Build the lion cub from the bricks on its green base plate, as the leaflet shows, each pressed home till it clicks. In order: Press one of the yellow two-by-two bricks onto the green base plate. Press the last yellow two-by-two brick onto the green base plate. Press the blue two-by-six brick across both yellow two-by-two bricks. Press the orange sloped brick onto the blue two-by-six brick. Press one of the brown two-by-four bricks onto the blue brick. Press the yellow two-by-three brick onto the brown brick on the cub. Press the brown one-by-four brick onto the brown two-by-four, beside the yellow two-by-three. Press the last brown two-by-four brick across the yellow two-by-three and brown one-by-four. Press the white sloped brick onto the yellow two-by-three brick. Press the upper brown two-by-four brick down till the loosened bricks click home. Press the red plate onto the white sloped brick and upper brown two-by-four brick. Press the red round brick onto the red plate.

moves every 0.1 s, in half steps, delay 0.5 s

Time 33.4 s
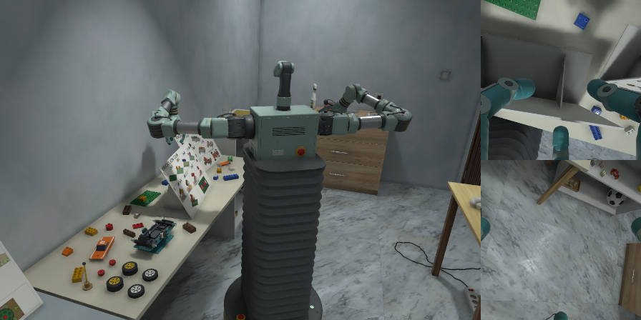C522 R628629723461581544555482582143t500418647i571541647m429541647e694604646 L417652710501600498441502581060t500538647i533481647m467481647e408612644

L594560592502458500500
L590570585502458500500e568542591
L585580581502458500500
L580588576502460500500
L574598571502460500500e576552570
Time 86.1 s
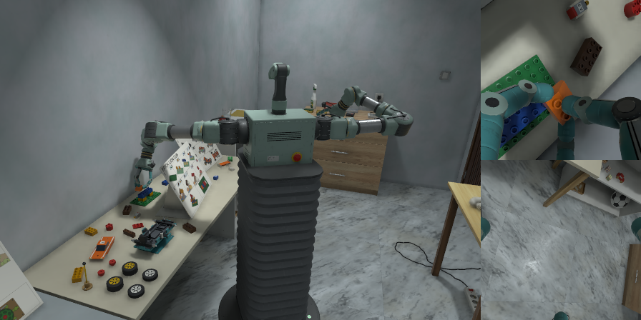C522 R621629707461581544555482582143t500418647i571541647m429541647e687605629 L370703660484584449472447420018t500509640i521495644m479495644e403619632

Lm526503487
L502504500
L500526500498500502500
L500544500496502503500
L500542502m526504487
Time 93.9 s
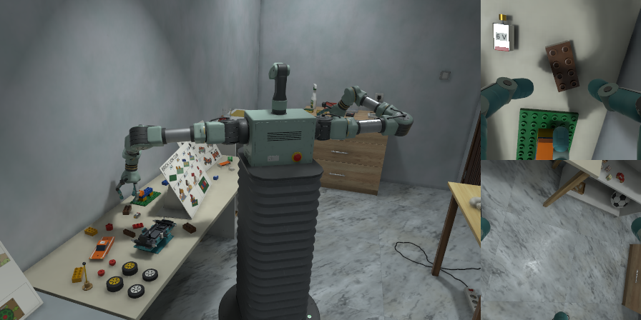C522 R621629706461581544555482582143t500418647i571541647m429541647e687605629 L362709637492600498404492474062t500539647i534481647m466481647e399612589

L500498498
hold
hold
L504512497500500502500
L505528495
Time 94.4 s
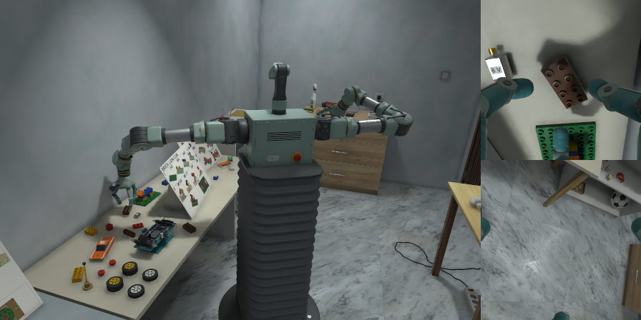C522 R621629706461581544555482582143t500418647i571541647m429541647e687605629 L361713634501600500400501492062t500539647i534481647m466481647e399613590

L507540495
L502542496t500496500i496502500m504502500
L502534498t500495500m505503500
L502524498t500495500i495502500
Lt500495500i496503500m505503500
Lt500495500i496503500m505503500
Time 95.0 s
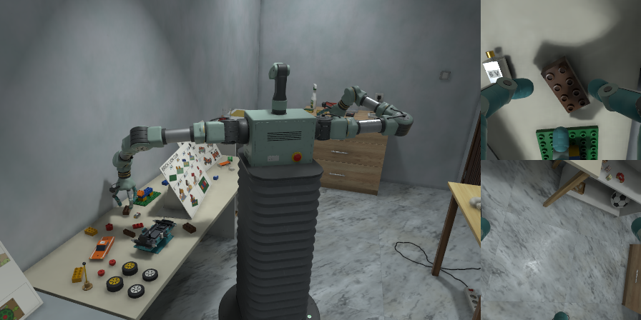C522 R621629706461581544555481582143t500418647i571541647m429541647e687605629 L361716633500600500400500492062t500539647i534481647m466481647e398614592

Lt500495500i496503500m505503500
L500498500t500495500i495502500m505503500
Lt500500499i495502500m501500500
Lt500501500i495503500
Li495504500
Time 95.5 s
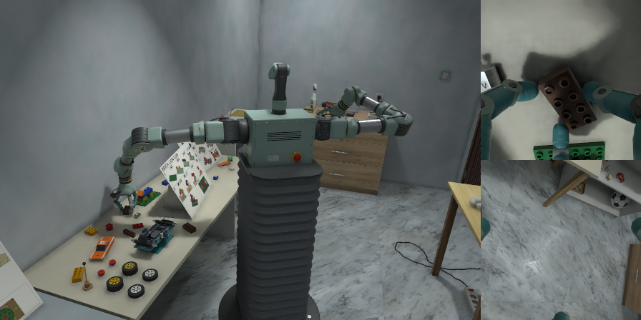C522 R621629706461581544555482582143t500418647i571541647m429541647e687605629 L361722633500600500400500492046t500531647i528484647m474485647e398616595

Lt500491498i493505497m510506497
Lt500478491i479513488m525515487
Lt500467483i468520476m535521475
Lt500466481i469522475m530522476
Lt500463480i482522484m516522486
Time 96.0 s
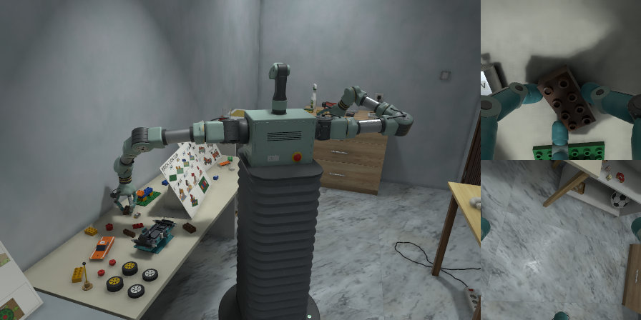C522 R621629706461581544555482582143t500418647i571541647m429541647e687605629 L361722633500600500400500492042t500531647i522486647m475485647e398616596

Lt500465481i482519484m516520485
Lt500466482i482520484
Li482521483m516521484
Li480521481m519521482
L502492498
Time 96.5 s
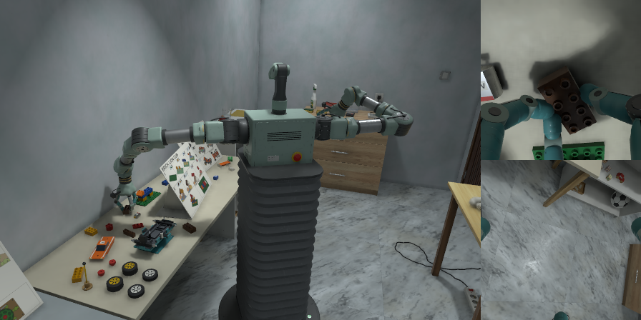C522 R621629706461581544555482582143t500418647i571541647m429541647e687605629 L361722633500600500400500492021t500529646i506487640m495487639e398616596

L502466498500498502500
L506438501500494502500
L513422508500480502500
L522424515500466502500
L527434529500456502500
L527442542500452502500
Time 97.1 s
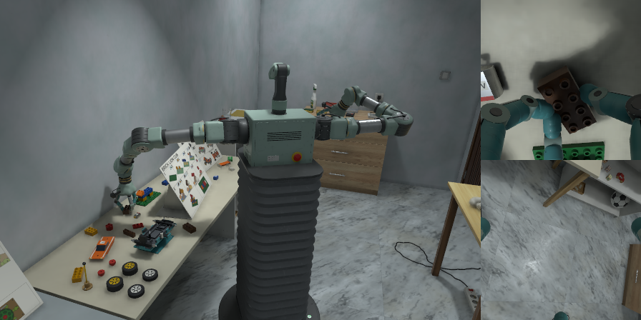C522 R621629706461581544555482582143t500418647i571541647m429541647e687605629 L361720633500600500400500492021t500528646i506487641m496487640e398616595

L526452555500450502500
L525460561498450502500
L524470567498450502500
L524478571498450502500
L523484573500450502500
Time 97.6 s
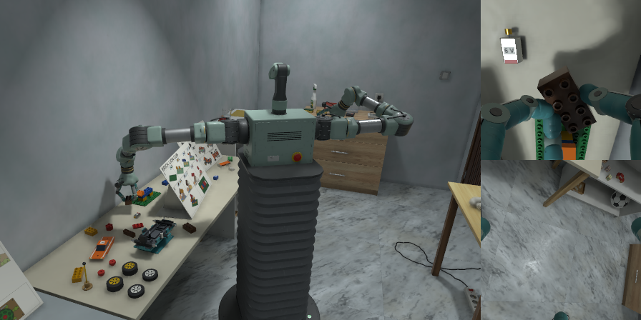C522 R621629706461581544555481581143t500418647i571541647m429541647e687605629 L365706639498600500406498467021t500528646i506487641m496487640e399612587

L521488573500450502500
L521492575500450502500e496506568
L519498575498450500500e499504574
L519502575498450500500
L519506573498450502500
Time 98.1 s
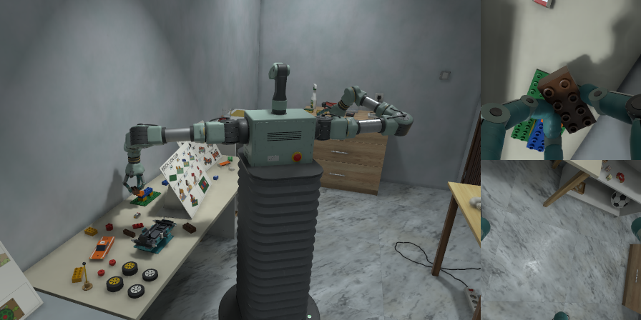C522 R621629706461581544555482582143t500418647i571541647m429541647e687605629 L370701653497600498424496436021t500528646i506487641m496487640e398613595

L520512567498450502500
L521516559498454502500
L516514538500468500500
L510506519
hold
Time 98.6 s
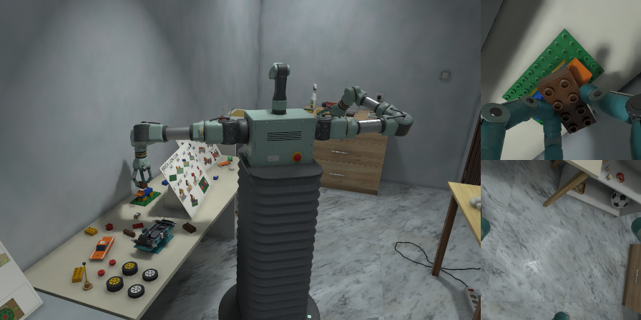C522 R621629706461581544555482582143t500418647i571541647m429541647e687605629 L374701669498600495451495413021t500528646i506487641m496487640e398614609

hold
hold
hold
L498498500
L498502502498498500500
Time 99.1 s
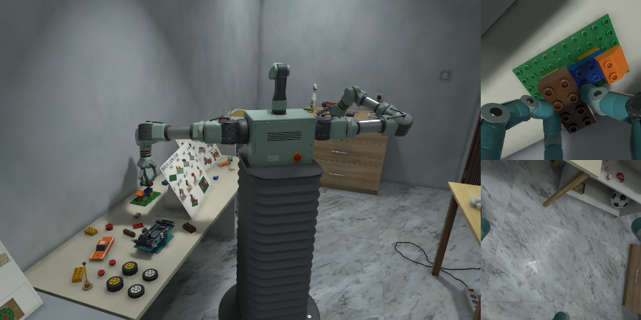C522 R621629706461581544555482582143t500418647i571541647m429541647e687605629 L376704675499600495467495406021t500528646i506487641m496487640e399616618

L498512502
L500524500
L500528498
L500524498
L500516498
L500510498
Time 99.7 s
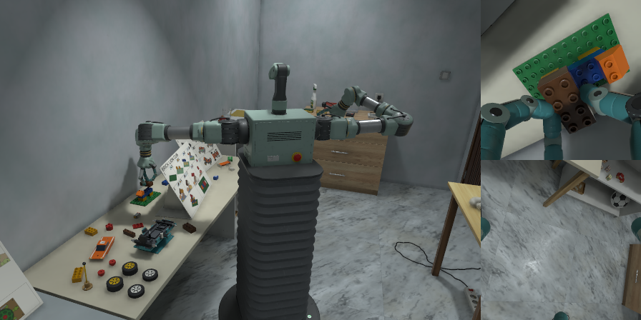C522 R621629706461581544555482582143t500418647i571541647m429541647e687605629 L376704676499600494468494405021t500528646i506487641m496487640e399617619

L500506498
L502504498
L502502498
hold
hold
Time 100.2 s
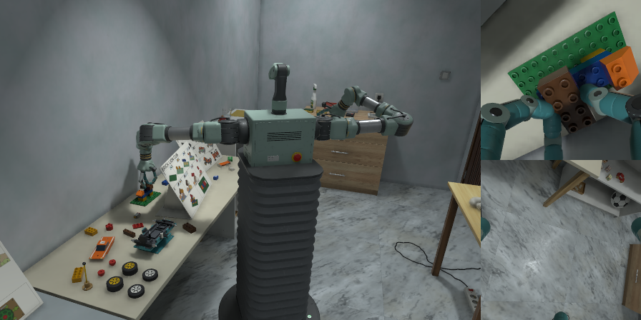C522 R621629706461581544555482582143t500418647i571541647m429541647e687605629 L376709676499600494468494405021t500528646i506487641m496487640e400619621

L500498498
hold
hold
hold
hold
hold
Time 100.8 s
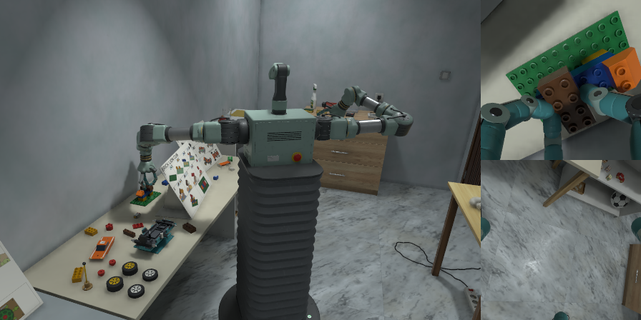C522 R621629706461581544555482582143t500418647i571541647m429541647e687605629 L376710676499600494468494405021t500528646i506487641m496487640e400619621

L500508498
L500518498
L502526498
L502526498
L502522498
L500522498
L500522498
hold
L500522498
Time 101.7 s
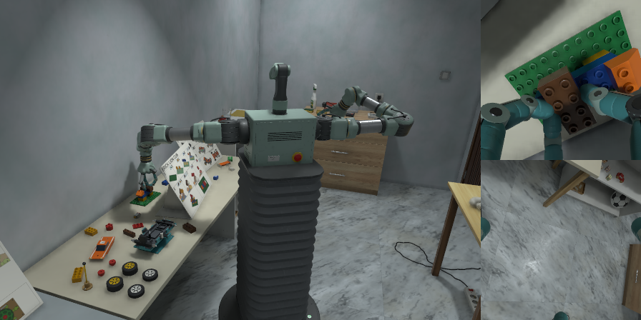C522 R622629706461581544555482582143t500418647i571541647m429541647e687605629 L376712676498600494469494405021t500529646i506488640m496487640e400620622

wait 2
L498500498t500478491i487512490m512511491
L500498498t500496499i497502499m502503499
Lt500501500i501500500m499500500
L502500498t500503500i502499500m498499500
Lt500503500i502499500m497498500
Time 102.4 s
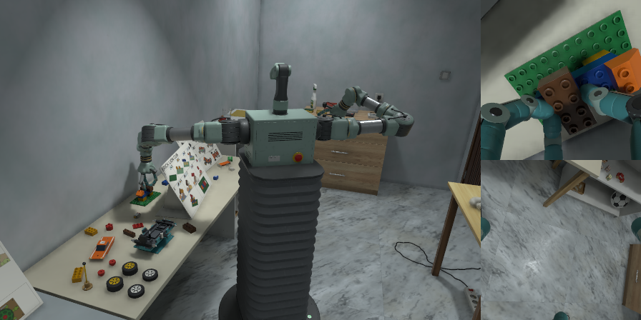C522 R622629706461581544555482582143t500418647i571541647m429541647e687605630 L376712676498600494469494405021t500529646i506488640m496487639e401621622

Lt500505500i508496502m491497502
Lt500507500i515495504m484494505
Lt500508500i517497504m482497505
Lt500502500i514499503m485499504
Lt500498500i510499502m488499503
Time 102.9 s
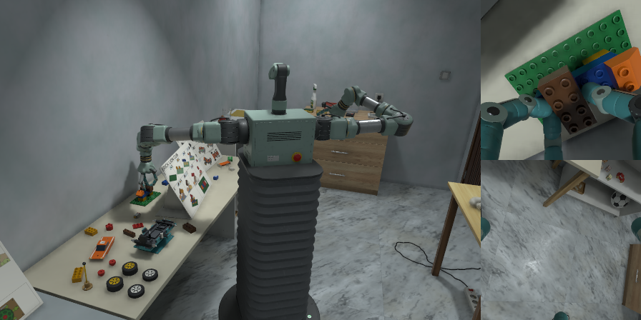C522 R621629706461581544555482582143t500418647i571541647m429541647e687605629 L376712676499600494468494405027t500532646i509486641m494486640e400620622

L500490498m493499501
L500480498
L496454500500504500500t500499500i502500500m498500500
L488432497498508502500t500497500i499501500m501501500
L469410490496520503500t500495499i493505499m507505499
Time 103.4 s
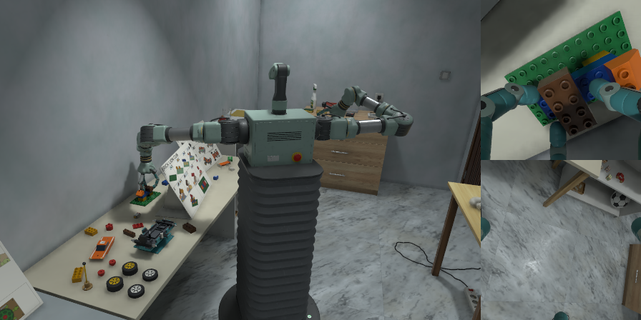C522 R621629706461581544555481582143t500418647i571541647m429541647e687605629 L376712675499600494468494405053t500538646i527483646m473483646e400620621

L450402480491532505500t500498500i499501500m501501500
L438402462487542507500t500493499i492505498m508505498
L436408444487544507500t500501501i502499501m498499501
L441416424487546508500
L446422413489546509500
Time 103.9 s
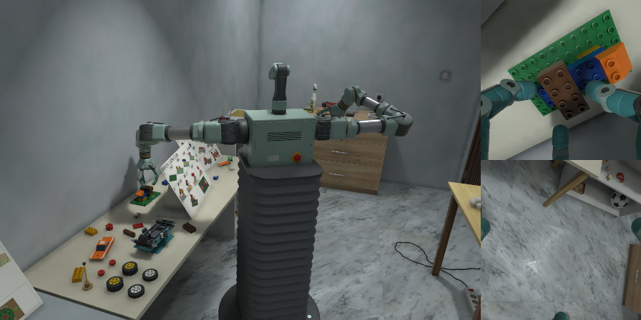C522 R621629706461581544555482582143t500418647i571541647m429541647e687605629 L373701675497600493462492408048t500533646i527484646m473484646e399616619

L451432402489546511500
L454438396489546511500
L457448388488546513500
L459456384490546513500
L460466380490546513500
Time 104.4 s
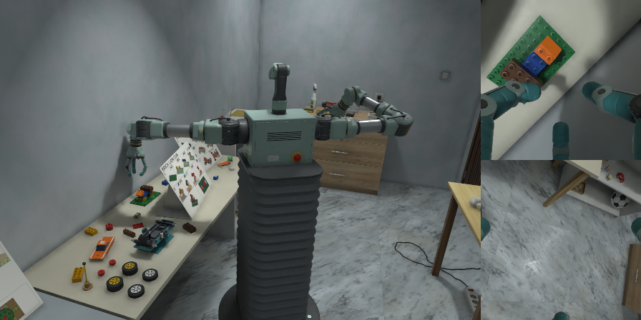C522 R621629706461581544555482582143t500418647i571541647m429541647e687605629 L361684664490599487438483423049t500533647i528484647m472484647e398610610

L462476379492546513500
L462486377492546513500e530530387
L463494375494546513500
L463506375494546515500
L464518377496546516500
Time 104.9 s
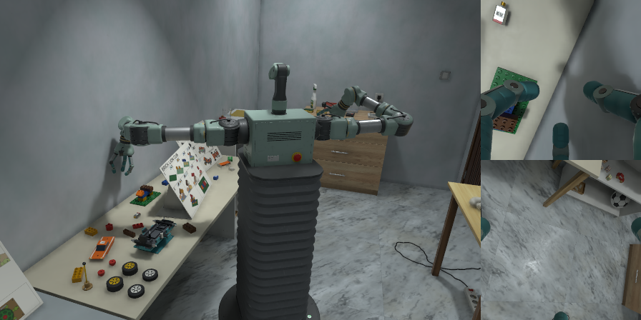C522 R621629706461581544555482582143t500418647i571541647m429541647e687605629 L350673639475596486417472452050t500534647i528484647m471483647e399610588

L464532381496546516500e555536398
L463546385498546516500
L462562395500546516500
L463576403500546516500
L464590415502546514500e546564455
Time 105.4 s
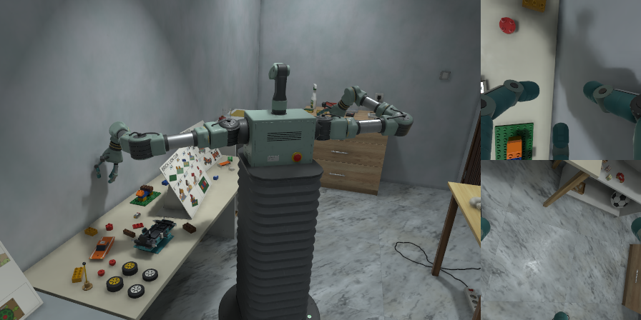C522 R621629706461581544555482582143t500418647i571541647m429541647e687605629 L341674614462592493410461482050t500534647i528484647m471483647e406616565

L464600427502546514500e540572473
L467608442504546515500e531580490
L467608456504544517500e521578507
L474598469504538515500e514572518
L478580481503530512500
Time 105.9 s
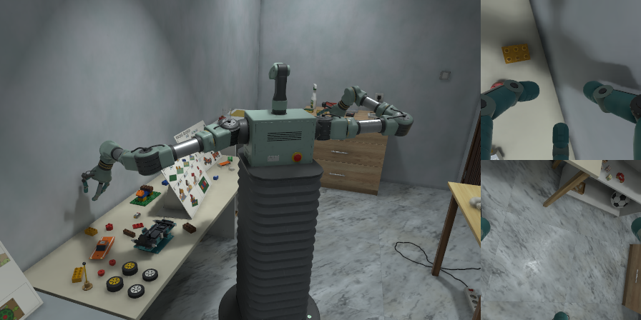C522 R621629706461581544555482582143t500418647i571541647m429541647e687605629 L334687595453588505412453509050t500534647i528484647m471483647e416626549

L487550490503520508500
hold
hold
Lt500502500
hold
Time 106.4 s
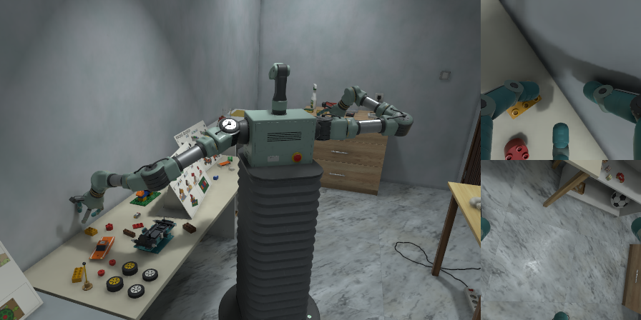C522 R621629706461581544555481582143t500418647i571541647m429541647e687605630 L327709587449583523424444533050t500533647i528484647m471483647e421641550

hold
L504512498498500500500t500503501
L506526497
L506540497
L504542497t500502500
L502536498t500499500
L502524498
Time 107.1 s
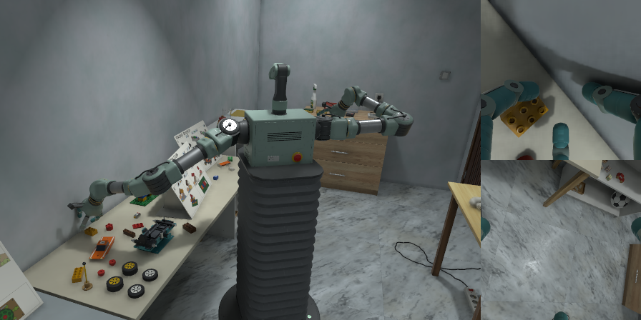C522 R621629706461581544555482582143t500418647i571541647m429541647e687605630 L326711587448582525426442535049t500532646i528484647m471483647e421644552

L502512498
hold
hold
Lt500495500i496502500m504502500
Lt500487500i489506500m511506500
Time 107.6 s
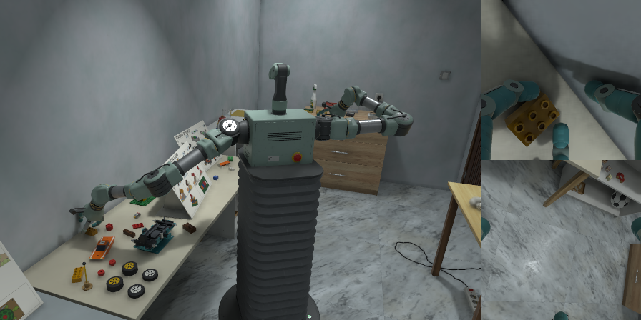C522 R621629706461581544555481582143t500418647i571541647m429541647e687605629 L327719586448582524426443536051t500535647i528484647m471483647e422648554

Lt500491497i489506496m511506496
Lt500497500i497502500m502502500
Lt500496499i494503498m505503498
Lt500484494i480511490m521511490
Lt500473486i467518478m534518478
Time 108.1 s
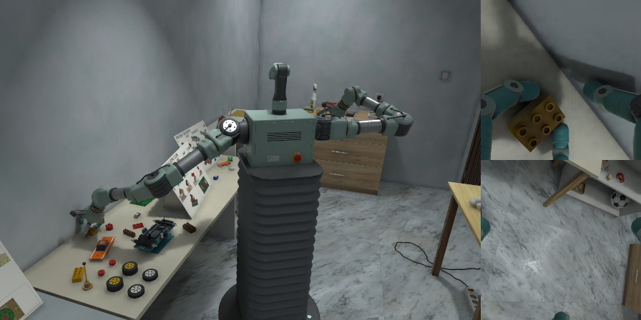C522 R621629706461581544555481582143t500418647i571541647m429541647e687605629 L327720586448582525426443535042t500529647i525485647m475485647e422648555

Lt500474484i463519472m538519472
Lt500487492i467512478m533512478
Lt500495498i473507486m526508486
Lt500499500i477505490m522506490
Lm522506489
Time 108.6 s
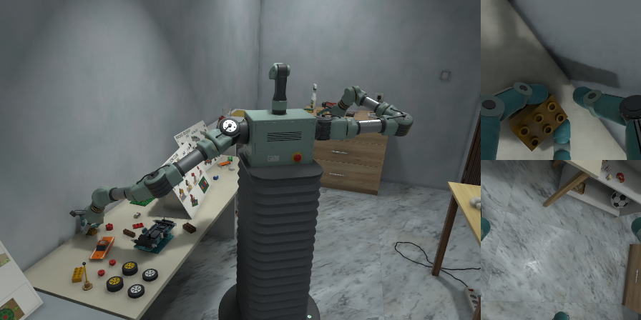C522 R621629706461581544555481582143t500418647i571541647m429541647e687605630 L327720586448582524426443535019t500510641i521495645m479495645e422648555

Li478504490m522505490
Lt500498499i479503490m521504490
Lt500499499i480503491m519504491
Lt500499500i481502492m519503492
Lt500499500m518503492
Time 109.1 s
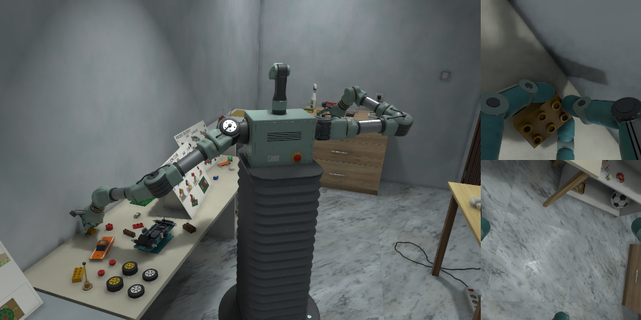C522 R621629706461581544555481582143t500418647i571541647m429541647e687605630 L327720586448582524426443535019t500510641i521496645m479495645e422648555

L500480500t500499500
L500450502500498500500m518503493
L503420512500488498500t500501500i482501493m517502493e497454471
L507402529498474498500i483501493e491444473
L512400548498460496500i483500494m517502494e486448486
L518408565498454498500t500499500i482501493m518502493e478450499
L527420580500450498500t500498499i481502492m519503492e470456517
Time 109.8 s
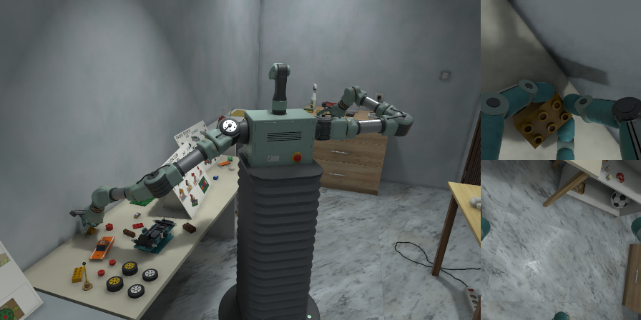C522 R621629706461581544555481582143t500418647i571541647m429541647e687605630 L327718586448582524426443535020t500511642i521495645m479495645e422647554

L533434591500450498500t500497499i481504492m519504492e458446533
L539446597500448496500t500498499i482504492e443426552
L542458602500448496500t500499500i482503492m518504492e433412573
L546470604500450496500i483503493m517503493e431408590
L550480605500450496500t500501500i483502493e435414607
